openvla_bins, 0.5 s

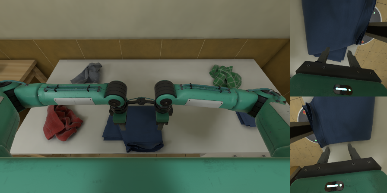R 68 119 608, 0 63 78, 0 -78 63, 60. L -101 120 607, 0 62 78, 0 78 -62, 60. Base. Head 0 54. Camera 1476, 0 -58 -82

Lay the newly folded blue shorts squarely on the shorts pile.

126 98 148 117 128 128 140 108 95 149 116 128 128 139 128 128 128 128 128
